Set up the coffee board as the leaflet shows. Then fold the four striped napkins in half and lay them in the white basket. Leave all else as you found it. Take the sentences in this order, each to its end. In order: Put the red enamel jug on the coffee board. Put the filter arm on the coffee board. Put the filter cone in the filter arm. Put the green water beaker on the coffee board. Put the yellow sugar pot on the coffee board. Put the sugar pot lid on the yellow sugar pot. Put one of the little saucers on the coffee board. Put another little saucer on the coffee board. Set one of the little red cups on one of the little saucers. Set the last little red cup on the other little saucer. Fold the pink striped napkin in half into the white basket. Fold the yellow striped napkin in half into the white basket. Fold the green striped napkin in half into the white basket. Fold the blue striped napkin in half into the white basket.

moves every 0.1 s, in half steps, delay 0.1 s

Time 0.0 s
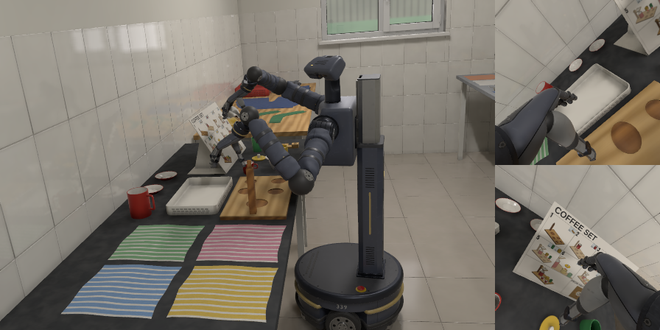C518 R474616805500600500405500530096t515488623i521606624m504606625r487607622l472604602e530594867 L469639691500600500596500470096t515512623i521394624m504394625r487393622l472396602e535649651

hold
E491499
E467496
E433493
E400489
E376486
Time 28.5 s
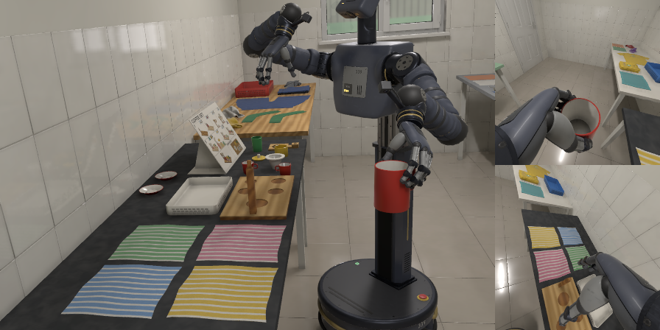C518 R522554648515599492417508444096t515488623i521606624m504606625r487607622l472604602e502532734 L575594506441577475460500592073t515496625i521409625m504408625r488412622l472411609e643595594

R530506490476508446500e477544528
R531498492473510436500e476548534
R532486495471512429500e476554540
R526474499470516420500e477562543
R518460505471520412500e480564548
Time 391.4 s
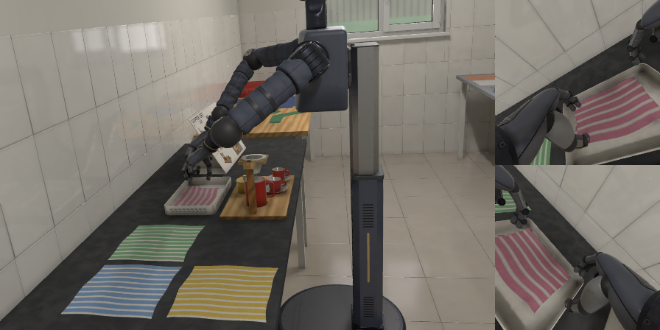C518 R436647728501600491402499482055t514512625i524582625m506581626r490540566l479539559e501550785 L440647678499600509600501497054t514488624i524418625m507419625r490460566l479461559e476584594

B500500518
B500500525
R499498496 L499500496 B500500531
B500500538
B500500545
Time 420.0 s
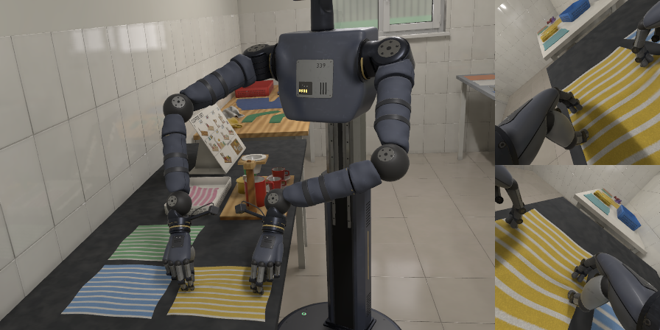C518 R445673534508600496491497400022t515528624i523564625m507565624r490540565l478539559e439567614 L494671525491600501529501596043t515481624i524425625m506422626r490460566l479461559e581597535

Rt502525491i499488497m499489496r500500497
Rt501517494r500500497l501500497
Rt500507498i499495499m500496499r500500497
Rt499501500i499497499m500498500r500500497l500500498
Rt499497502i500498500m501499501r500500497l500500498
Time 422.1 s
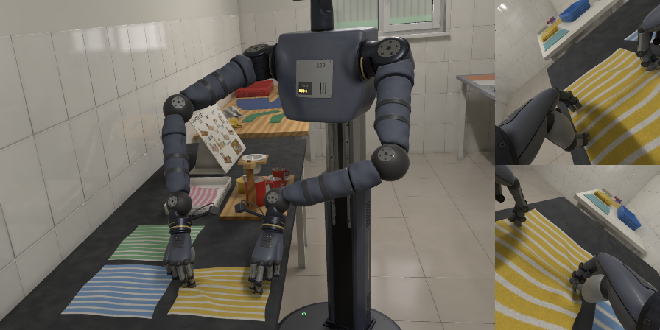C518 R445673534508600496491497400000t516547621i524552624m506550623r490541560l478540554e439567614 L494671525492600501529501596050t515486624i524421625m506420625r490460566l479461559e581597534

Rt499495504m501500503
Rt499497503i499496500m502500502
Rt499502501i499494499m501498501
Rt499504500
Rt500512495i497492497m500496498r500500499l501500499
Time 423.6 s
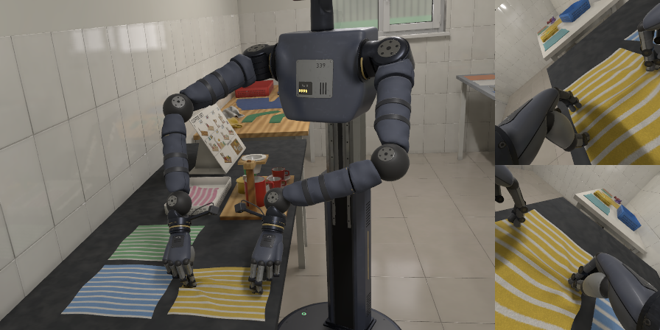C518 R445672534508600496491497400000t517548624i526550626m506545624r490540557l479540552e439566613 L494671525491600501529501596050t515486624i524421625m506420625r490460566l479461559e581597534

R503490503r499501499l500501499
R502486501l500501499
R500482500r500502499
R500480500
R500480500r500502499
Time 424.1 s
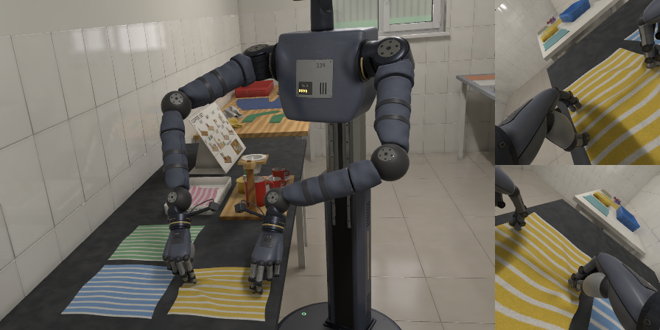C518 R445669534508600496491497400000t517548624i526550626m506545624r490542556l478542551e438564614 L494671525492600501529501596050t515486624i524421625m506420625r490460566l479461559e581597534

R500480500t498495500i498500499m500506501r500500501l501500501
R500480500i499501500m500506502r500499505l501498504
R502484501t498495500r500498507l501498506
R500490500t498501498i499497499m499502501
Rt498501499m499502501
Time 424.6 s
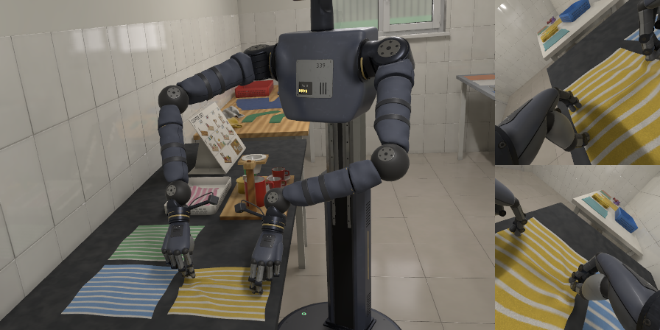C518 R445664534508600496491497400000t516545623i525553626m505547624r490541562l479540556e436560615 L494671525491600501529501596050t515486624i524421625m506420625r490460566l479461559e581597534

Rt498501499
Rt499501499i499497499r500500499l500500499
Rr500500498
R502500501t499500499i499498499m500503501 L502498501t500502500i500498500m500499500
R506502499501500498500t499496500i500501500m500507502r500500501l500500501 L502496501500500503500
R510504498t499491501i501505501m500511503l500500502 L502494501t501503500i500497500m500497500
R514504496504500498500t499482501i501513501m499517502r500501503l500500503 L502496501502500501500
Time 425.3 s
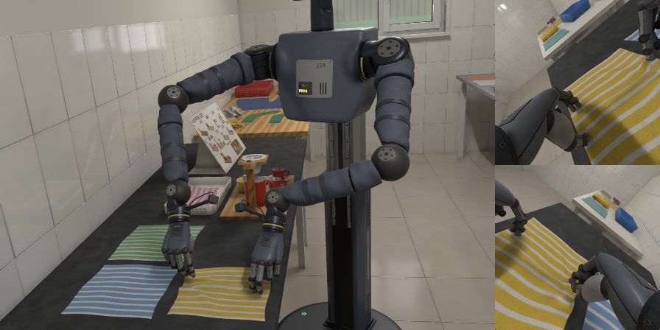C518 R446665534509600497491498400000t516543622i525553626m505550624r490541562l479540556e437559614 L494671525490600502529501596053t514487624i524419625m506419625r490460566l479461559e582597534

R515504497505500497500t499491501i500507500m500508501r500500502 L499498502504500501500t500504500i500496500m500496500
R517502498504500498500t500488500i499513500m501511500r500500502 L496500502504500501500
R517504498504500498500t500496500i499505499m501505500 L496500502504500501500t500504500i500496500m500496500
R517506498505498497500t500489500i499511499m501511499r500499501 L496500502504502501500
R512504497t500496501i499503500m501504500 L497500500504502501500
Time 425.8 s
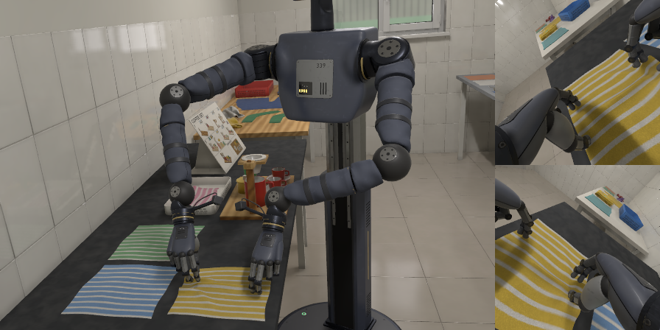C518 R450666534511599501492502400026t515527623i525567626m505567626r490541565l478540559e440557608 L494670526490599505529498596063t515492624i524414625m506414625r490460566l479461559e582597534

R510504498t500490501i499510500m500510500
R507504501t500496501i499504500m501504500
R503504500t500489500i500511499m500511499
R500504500t500497500i500502500m500502500
R500504500t500491500i500509500m500509500
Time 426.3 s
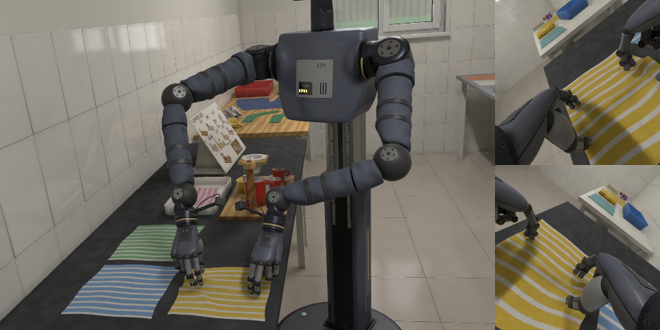C518 R452667533512599502492503400047t515516625i524578626m506578625r490540566l478540559e440558607 L494670526489599507530497595065t515493624i524413625m506413625r490460566l479461559e582597534

R502504501t500493500i500507500m500507500
R500504500
R500506500
R500506500
R500504500
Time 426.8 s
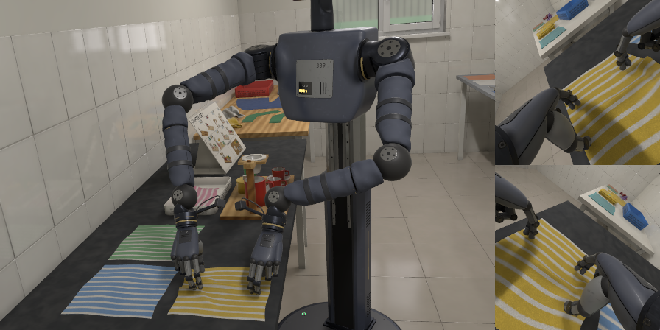C518 R452668533512599502492503400066t515507625i524587626m506587625r490540566l478540559e441559607 L494670526489599507530497595065t515493624i524413625m506413625r490460566l479461559e582597534

R500502500
R502504501
R500506500
R500506500
R500506500 L500502500
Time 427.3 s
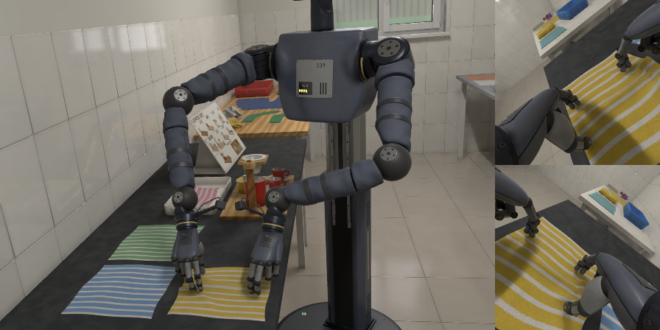C518 R452669533512599502492503400066t515507625i524587626m506587625r490540566l478540559e441560607 L494670526489599507530497595065t515493624i524413625m506413625r490460566l479461559e582597534

R500506500
hold
hold
R500500500
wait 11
R500502500 L500504500
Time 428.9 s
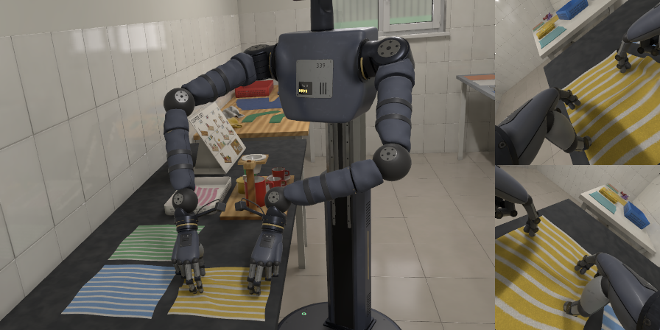C518 R452671533512599502492503400066t515507625i524587626m506587625r490540566l478540559e442561607 L493671526489599507530497595065t515493624i524413625m506413625r490460566l479461559e582597534

R500506500 L500508500
R502508501 L502510501
R502506501 L502510501
R500504500
L500502500
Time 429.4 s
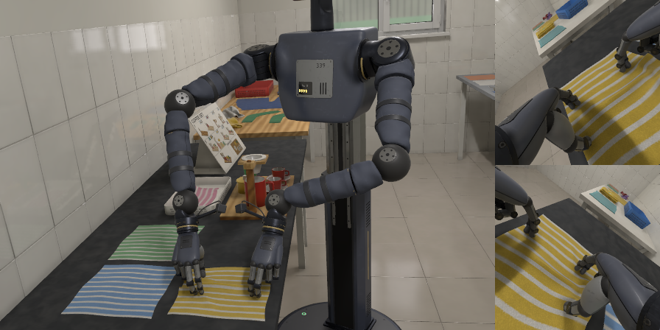C518 R452672533512599502492503400066t515507625i524587626m506587625r490540566l478540559e442562607 L494672526489599506530497595065t515493624i524413625m506413625r490460566l479461559e582597535

Lm500500501
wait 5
Lm501499500
hold
Rm500501501
hold
Lm500499501
hold
hold
R502504501498500499500 L500502500497500500500
R502502501493502499500 L500502500493498502500
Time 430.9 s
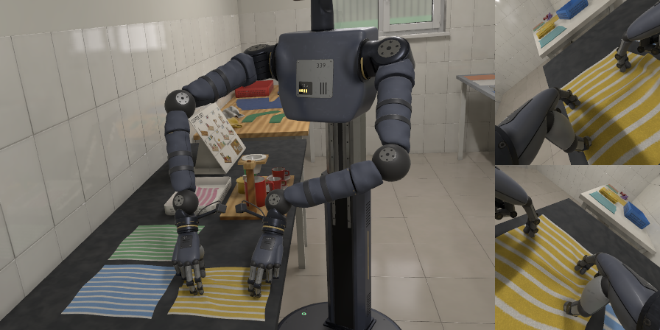C518 R452672533512599501492502400066t515506625i524587626m506587626r490540566l478540559e441563608 L494672526489599506529498596065t515493624i524413625m506413625r490460566l479461559e582598535

R503502503489502501500 L499502502489498504500
R500502503489502501500 L499500502489498504500
R497500500492500501500 L500500503493500502500
hold
Lm500500499
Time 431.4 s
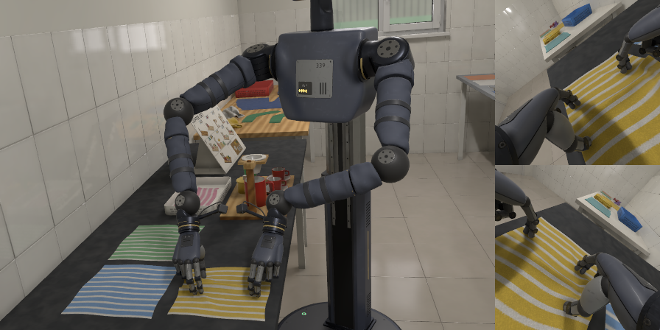C518 R452672534511599494491495401067t515506625i524587626m506588626r490540566l478540559e439570617 L493672526487599498528505596066t515493624i524413625m507412626r490460566l479461559e582599536

Rm500499499
Lt500501500
hold
R500502500
hold
Lt499501500
Rt499501499
hold
Rt499502500 Lt499502501
hold
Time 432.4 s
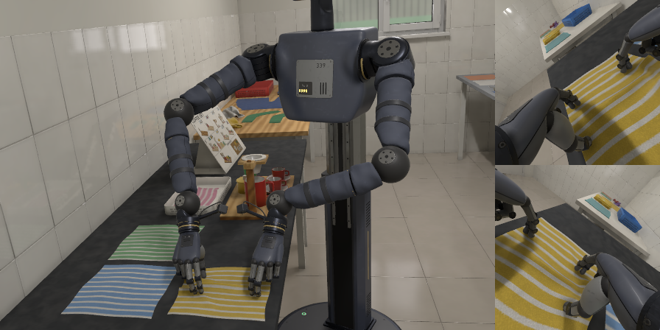C518 R452672534511599493491494401067t515506624i524587626m506587625r490540566l478540559e439571617 L494672526487599499528505596066t515493624i524413625m507412625r490460566l479461559e582599536

hold
L500502500t499502500
R501502498504500498500 L501502498504500498500
R500502497507500498500 L500504497507500498500
L500502497506500499500t499502499
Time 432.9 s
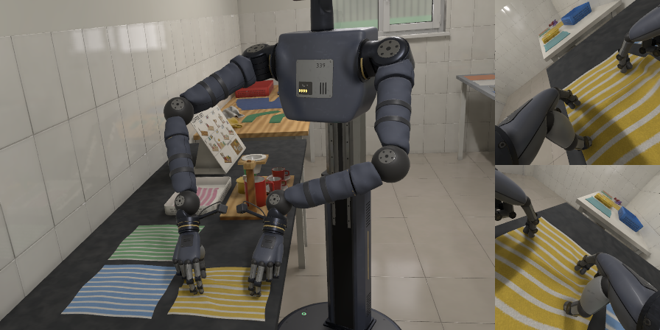C518 R452672534512599495491496400066t515507624i524587626m506587625r490540566l478540559e439570616 L494672526488599501528503596066t515494625i524413625m507412625r490460566l479461559e582599536

R498500499502500501500
Lt500502499i500502500m500501500
Rt500499500m500501501 Lt500494500i499505500m500505500r500499499l500500499
Rt500501500m500500501 Lt500496500i500502500m500502500r500499500l500500501
Rt501505500i500498500m500497500 Lt501494500i500502500m500502500l501500500
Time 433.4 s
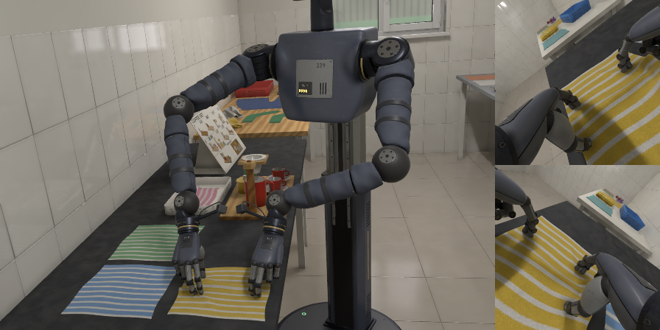C518 R452672533512599497491498400065t515507624i524587626m506587625r490540566l478540559e440568613 L494673526488599502528501596062t515493624i524416625m507415625r490460565l479461559e582598536

Rt501511500i500495500m500495499r500500498l501500498 Lt500498500m500501500r500500501l500500501
Rt501519498i499490499m500490498r500500497 Lt500496500i500503500m500503500l500500499
Rt501520497i499489499m500489498l501500497 Lt500499500i500501500m500501500l500500501
Rt499492500i500502500m500502501r500500502l500500502 Lt500501500i500499500l501500500
Rr500500502l500500502 Lt500501500i500499500
